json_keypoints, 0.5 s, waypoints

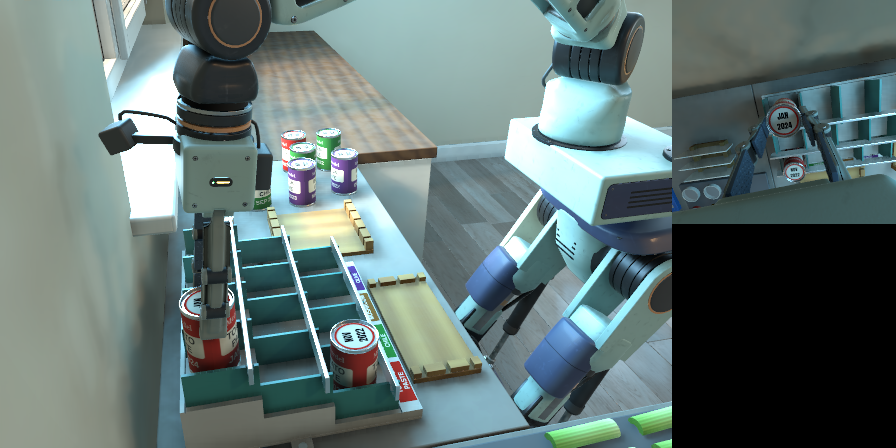R 652 305 953, 12 0 -99, 8 -100 1, 53. Base. Camera 635 792 1299, -20 -85 -48, -97 23 0
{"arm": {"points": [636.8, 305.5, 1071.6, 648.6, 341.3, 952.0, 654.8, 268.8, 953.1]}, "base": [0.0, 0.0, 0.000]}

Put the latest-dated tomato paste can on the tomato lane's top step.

{"arm": {"points": [636.3, 306.3, 1055.1, 648.8, 335.8, 935.6, 653.9, 275.9, 936.4]}, "base": [0.0, -0.2, 0.000]}
